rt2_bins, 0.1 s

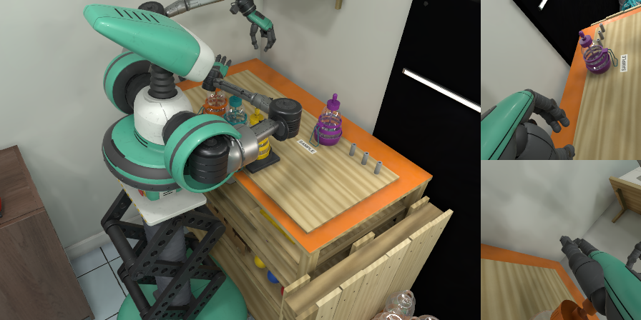R 382 315 1038, 31 38 -87, 56 67 49, 30, tips 55 104 75, 27 143 97, 4 153 102, -17 145 98, -40 123 86. L 591 297 1138, 1 0 -100, -64 77 0, 24, tips 15 -27 124, 24 -67 126, 6 -66 125, -10 -40 66, -22 -39 60. Base. Camera -330 -858 1848, 44 61 -66, 82 -57 2

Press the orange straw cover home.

0 128 129 124 128 128 128 176 128 128 128 128 128 128 128 128 128 128 128 128 128 128 128 128 128 128 128 128 128 191 128 128 128 128 128 128 128 128 128 128 128 128 128 128 128 128 128 128
